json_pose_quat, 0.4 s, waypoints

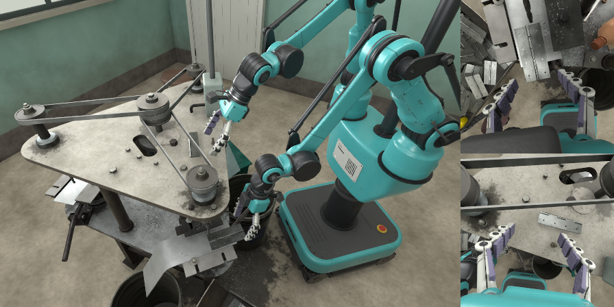R 684 36 943, 52 -1 -86, -2 -100 0, 92. L 619 193 690, 28 3 -96, 12 -99 0, 86. Camera 774 647 1458, -18 -71 -68, -97 24 0
{"right": {"position": [0.684, 0.036, 0.943], "rotation": [0.001, 0.964, -0.009, 0.267], "gripper": 0.092}, "left": {"position": [0.619, 0.193, 0.690], "rotation": [0.009, -0.988, -0.059, -0.141], "gripper": 0.086}}

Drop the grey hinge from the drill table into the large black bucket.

{"right": {"position": [0.726, -0.022, 0.917], "rotation": [0.009, 0.963, -0.035, 0.266]}, "left": {"position": [0.628, 0.194, 0.651]}}
